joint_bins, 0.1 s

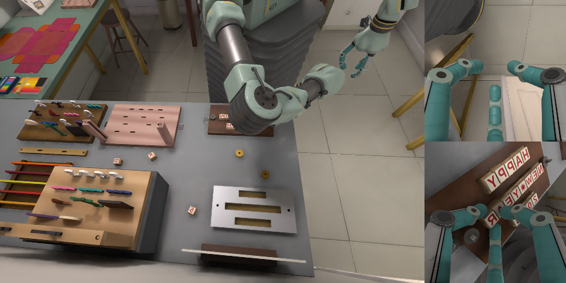R joints 79 33 -107 120 -128 131 57, 272 -230 38, -47 -46 -76, -88 32 35, 23, tips 0 -21 147, 14 8 145, -18 10 147. L joints 92 34 -97 127 -124 101 137, 380 120 109, 0 0 -100, 25 97 0, 39, tips 0 27 147, 24 -13 147, -23 -14 147. Torso joints 345. Base. Camera 524 -612 640, -41 27 -87, 64 77 -7

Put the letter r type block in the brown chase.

128 128 128 128 128 128 128 38 128 128 128 128 128 128 127 129 128 128 128 128 128 128 128 128 68 128 128 128 128 128 128 128 128 128 128 128 128 128
